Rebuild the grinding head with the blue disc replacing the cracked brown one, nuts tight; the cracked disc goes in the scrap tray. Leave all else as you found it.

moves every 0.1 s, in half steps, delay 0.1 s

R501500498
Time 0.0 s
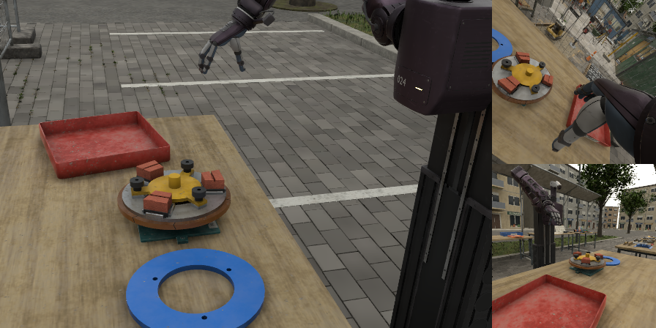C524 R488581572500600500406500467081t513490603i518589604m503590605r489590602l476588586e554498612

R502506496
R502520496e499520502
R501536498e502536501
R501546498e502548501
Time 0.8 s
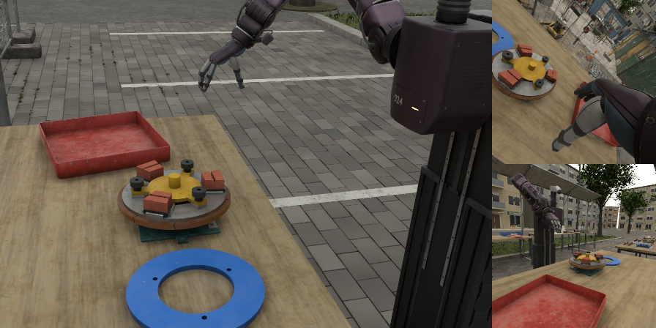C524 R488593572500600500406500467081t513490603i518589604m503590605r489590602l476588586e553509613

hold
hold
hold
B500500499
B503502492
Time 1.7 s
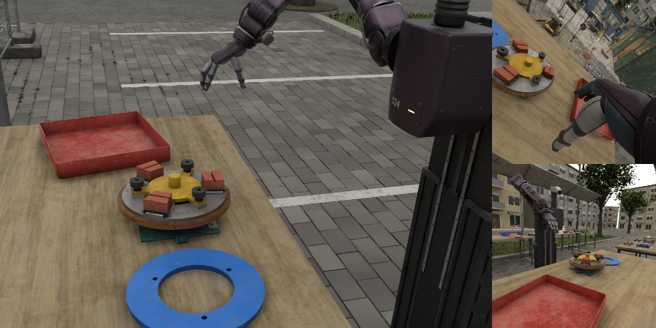C524 R489593577500600500404500472081t513490603i518589604m503590605r489590602l476588586e556510614

R499500497 B525512431
B526512427
B527512427
B526512428
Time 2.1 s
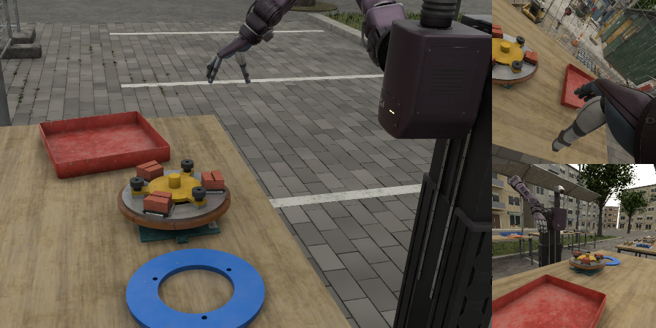C524 R492593594500600500400500491081t513490603i518589604m503590605r489590602l476588586e565510617

B523512435
B519510445
B515508457
B511505471
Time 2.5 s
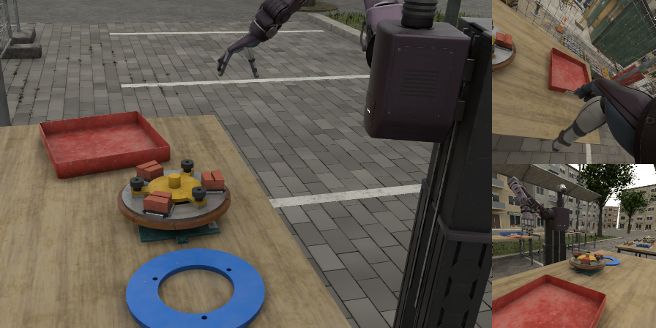C524 R498593609500600500401500510081t513490603i518589604m503590605r489590602l476588586e575510618

B505502487
hold
hold
hold
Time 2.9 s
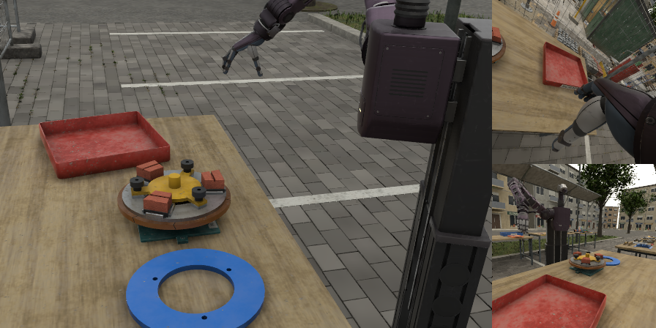C524 R500593614500600500401500516081t513490603i518589604m503590605r489590602l476588586e577510618

hold
hold
hold
hold
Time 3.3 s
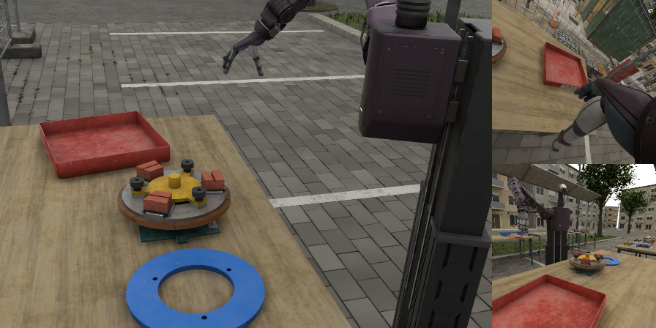C524 R500593614500600500401500516081t513490603i518589604m503590605r489590602l476588586e577510618

hold
R501500498
R503500503499504502500
R506500511496508505500
R510500520493512506500e528522520
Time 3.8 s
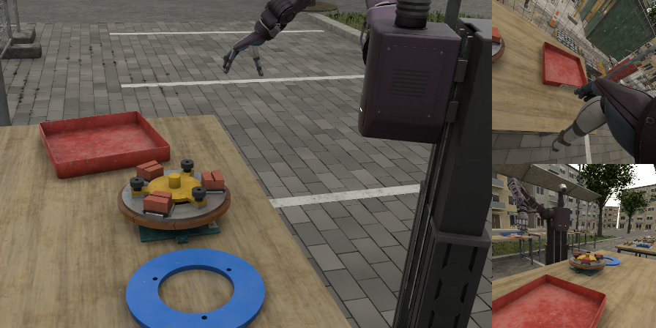C524 R500593615499600499402499517081t513490603i518589604m503590605r489590602l476588586e578511618

R514504526489518506500e537532526
R515510529486522507500e541542530
R515516529482524509500e546554534
R514524526480524510500e547568537
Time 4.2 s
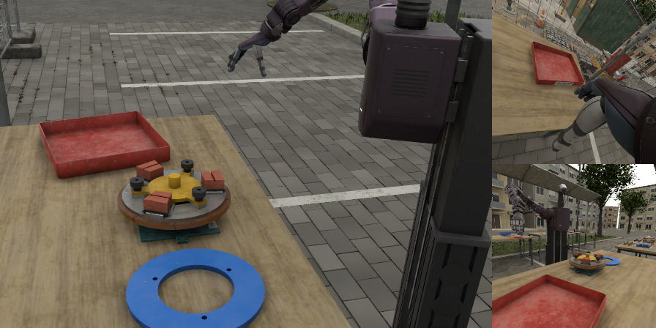C524 R503595620493599490405497531081t513490603i518589604m503590605r489590602l476588586e585517623

R509534518475524511500e545580536
R502544505472524509500e534596536
R492550490467522509500e522608532
R477556469465518508500e503616528
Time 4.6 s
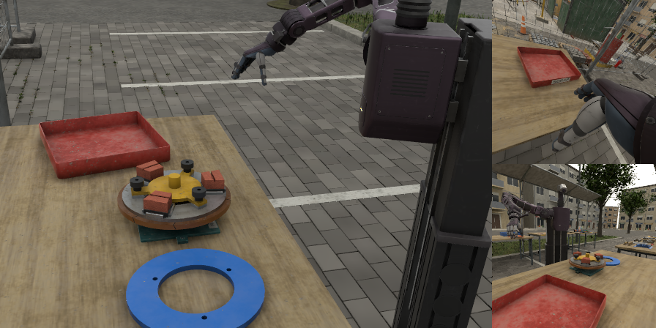C524 R504602623483595473412498548081t513490603i518589604m503590605r489590602l476588586e594534631

R461558447466512506500e485618522
R446554422466506506500
R431546396467500505500e441620504
R424538370469494501500e411606492
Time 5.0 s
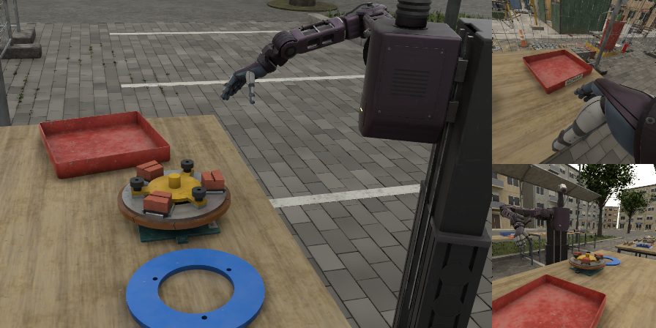C524 R495614610476584452416507554081t513490603i518589604m503590605r489590602l476588586e591558636

R417524345476486500500e389586482
R424510331483480499500e376566469
R436500314490472498500e366548456
R450490307498468499500e360522444
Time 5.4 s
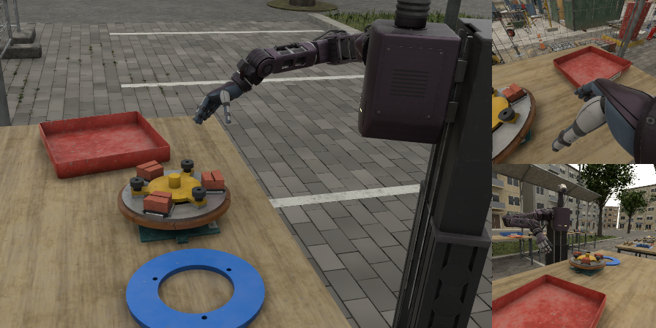C524 R479618577483575436411516542081t513490603i518589604m503590605r489590602l476588586e569578632

R465482310507466499500e359500433
R481478322517466501500e364478422
R494476336523468506500e378458417
R505476357530470512500e391438412
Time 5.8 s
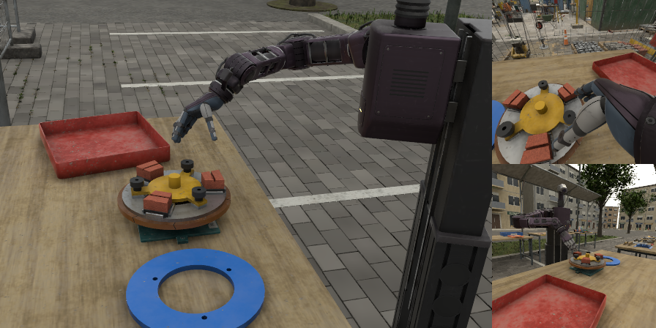C524 R473615538499580440403513520081t513490603i518589604m503590605r489590602l476588586e539579618

R511480377535472514500e406430408
R511482399536476517500e424426407
R511484419537480519500e440424411
R509486438536484521500e455422415
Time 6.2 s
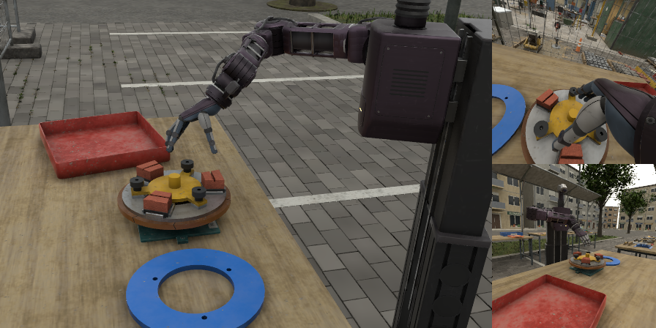C524 R474611515499593462400500503081t513490603i518589604m503590605r489590602l476588586e519565598

R507488452534488522500e468430421
R503486466531490523500e479436426
R501488474528492522500e487440437
R499490482523494517500e493454444
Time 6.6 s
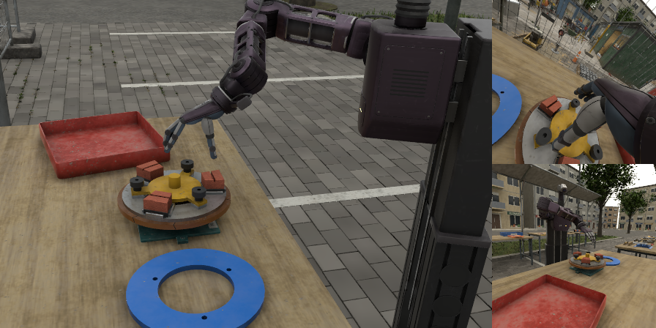C524 R475609507485598485402484492081t513490603i518589604m503590605r489590602l476588586e511550581

R499490488517494515500e497466459
R500492491513496510500e499476473
R500496496508498506500e499486482
hold
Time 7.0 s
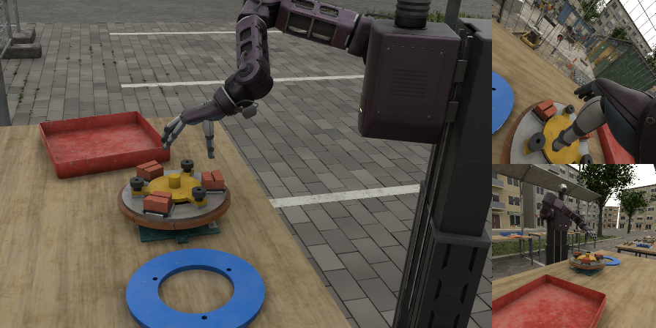C524 R474607505476597496404476486081t513490603i518589604m503590605r489590602l476588586e510542572

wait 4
R503498497
hold
R503498497
hold
hold
hold
Rr500499500
Ri501500500r500485501l500495502
